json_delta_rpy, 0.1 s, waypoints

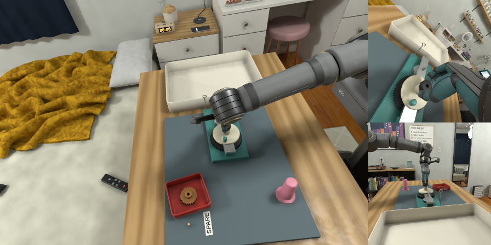R 582 51 107, 0 0 -100, -29 -96 0, 26, tips 14 20 105, 20 58 105, 5 58 105. Base. Camera 669 484 634, 6 -66 -75, -99 7 -14

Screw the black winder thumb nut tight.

{"arm": {"position": {"x": -1.2, "y": 0.3, "z": 0.4}, "rotation": {"roll": 0.0, "pitch": 0.0, "yaw": 34.1}, "grip": 0.43, "thumb": {"thumb_x": -1.1, "thumb_y": -5.4, "thumb_z": 0.0}, "index": {"index_x": 0.0, "index_y": 5.6, "index_z": 0.1}, "middle": {"middle_x": 0.0, "middle_y": 6.8, "middle_z": 0.1}}, "base": {"forward": 0.1, "left": 0.1, "turn_left": 0.0}}
